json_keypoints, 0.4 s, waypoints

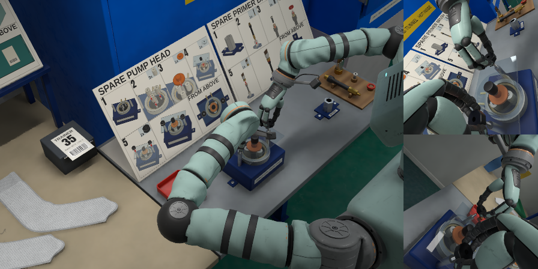R 477 -68 147, 0 0 -100, 9 100 0, 20, tips 13 22 104, 20 55 105, 5 55 105. L 478 51 149, 0 0 -100, -72 69 0, 19, tips 13 -22 104, 20 -53 105, 5 -55 105. Base. Camera -151 780 1160, 51 -48 -71, -70 -71 -3
{"right": {"points": [477.4, -67.8, 267.1, 475.7, -87.9, 147.2, 479.1, -48.1, 147.1], "thumb": [13.1, 22.3, 104.1], "index": [19.9, 55.2, 105.2], "middle": [4.5, 54.5, 104.8]}, "left": {"points": [478.5, 51.4, 269.0, 464.2, 64.9, 149.0, 492.7, 37.6, 149.0], "thumb": [12.6, -21.8, 104.2], "index": [20.3, -52.6, 105.3], "middle": [4.9, -54.9, 105.1]}, "base": [0.0, 0.0, 0.000]}

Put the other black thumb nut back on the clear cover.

{"right": {"points": [477.1, -69.1, 258.5, 476.1, -81.8, 138.5, 478.2, -57.0, 138.5], "thumb": [13.1, 37.3, 100.1], "index": [18.9, 47.4, 103.1], "middle": [5.3, 48.7, 103.0]}, "left": {"points": [477.2, 49.6, 265.1, 468.3, 58.0, 145.1, 486.0, 41.0, 145.1], "thumb": [13.6, -33.1, 101.3], "index": [19.2, -46.4, 103.5], "middle": [4.7, -50.2, 103.7]}}
